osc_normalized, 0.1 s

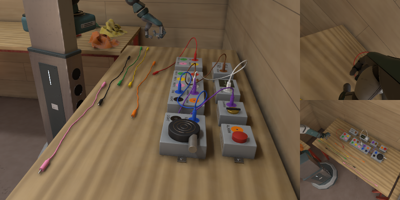R 199 -429 97, -4 -2 -100, 34 -94 0, 14, tips 18 27 106, 18 67 108, 6 44 74. Base. Camera -1062 -1096 481, 78 43 -46, 48 -88 0

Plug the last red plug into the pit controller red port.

[-0.006, -0.003, 0.000, 0.000, 0.000, 0.000, 0.71, 0.000, 0.000, 0.000, 0.000, 0.000, 0.000, 0.000, 0.000, 0.000, 0.000, 0.000, -0.092]
